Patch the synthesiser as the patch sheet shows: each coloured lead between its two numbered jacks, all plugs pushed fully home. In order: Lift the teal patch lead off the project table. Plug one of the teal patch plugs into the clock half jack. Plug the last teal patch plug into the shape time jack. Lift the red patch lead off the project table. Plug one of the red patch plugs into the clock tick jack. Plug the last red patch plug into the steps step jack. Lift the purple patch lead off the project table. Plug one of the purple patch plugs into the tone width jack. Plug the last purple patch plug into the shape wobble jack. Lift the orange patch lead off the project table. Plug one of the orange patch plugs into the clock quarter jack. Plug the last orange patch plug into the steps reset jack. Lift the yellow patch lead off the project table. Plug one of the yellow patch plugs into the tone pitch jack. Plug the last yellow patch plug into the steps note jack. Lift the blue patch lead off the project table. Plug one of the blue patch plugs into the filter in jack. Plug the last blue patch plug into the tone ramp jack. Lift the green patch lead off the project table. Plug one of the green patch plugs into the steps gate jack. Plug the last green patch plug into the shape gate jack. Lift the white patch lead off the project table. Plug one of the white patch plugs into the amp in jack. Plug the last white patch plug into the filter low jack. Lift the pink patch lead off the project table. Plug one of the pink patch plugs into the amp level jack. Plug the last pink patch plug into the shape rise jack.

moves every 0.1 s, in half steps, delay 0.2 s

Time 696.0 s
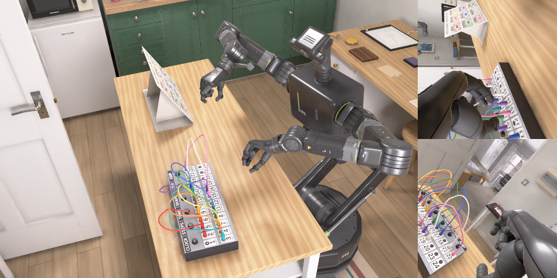C539 R486722579476594476433466434034t515513609i515581610m506543574r490540566l479539560e507701685 L520755519441577473542500409024t515473624i523433625m506434625r490460566l478461559e628715480

L537502431
R501502503 L537502431
L536500433
L528502447
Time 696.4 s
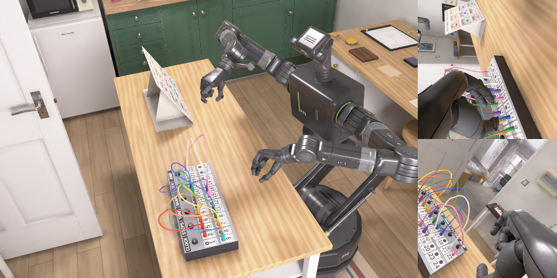C539 R486722579476594476433466434034t515513609i515581610m506543574r490540566l479539560e507701685 L528755505441577474541500409024t515473624i523433625m506434625r490460566l478461559e639722478

L519500465
L509500482
hold
L502502501
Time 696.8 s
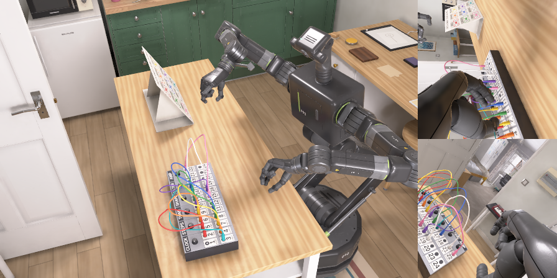C539 R486722579476594476433466434034t515513609i515581610m506543574r490540566l479539560e507701685 L534755494441577474541501409024t515473624i523433625m506434625r490460566l478461559e646728479

hold
hold
hold
hold
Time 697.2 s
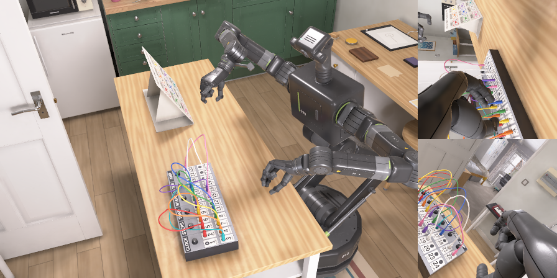C539 R486722579476594476433466434034t515513609i515581610m506543574r490540566l479539560e507701685 L535755493441577474541500409024t515473624i523433625m506434625r490460566l478461559e646728479

hold
hold
hold
hold
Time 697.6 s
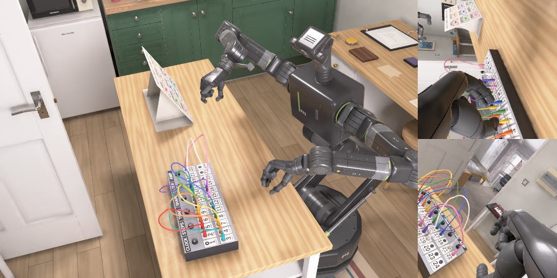C539 R486722579476594476433466434034t515513609i515581610m506543574r490540566l479539560e507701685 L535755493441577473541500409024t515473624i523433625m506434625r490460566l478461559e646728479

done
